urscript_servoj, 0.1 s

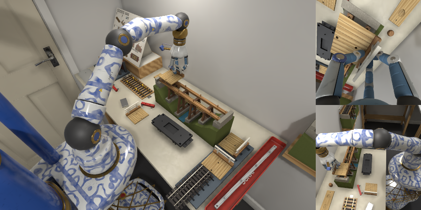R joints -20 56 -40 54 32 86 -1, 637 40 201, -11 1 -99, 98 -18 -11, 10, tips 0 -18 146, 8 8 143, -8 8 143. Torso joints 573. Base. Camera -23 -452 778, 49 51 -71, 64 -76 -10
servoj([-0.3568, 0.9726, -0.6926, 0.9427, 0.5576, 1.4974, -0.0171])
rq_move(237)
set_thumb([0.000, -0.018, 0.146])
set_index([0.008, 0.008, 0.143])
set_middle([-0.008, 0.008, 0.143])
set_torso([0.573])
set_base([0.000, 0.000, 0.0000])

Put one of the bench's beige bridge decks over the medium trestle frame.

servoj([-0.3586, 0.9779, -0.6905, 0.9364, 0.5591, 1.4974, -0.0105])
rq_move(255)
set_thumb([0.000, -0.009, 0.142])
set_index([0.004, 0.003, 0.141])
set_middle([-0.004, 0.002, 0.141])
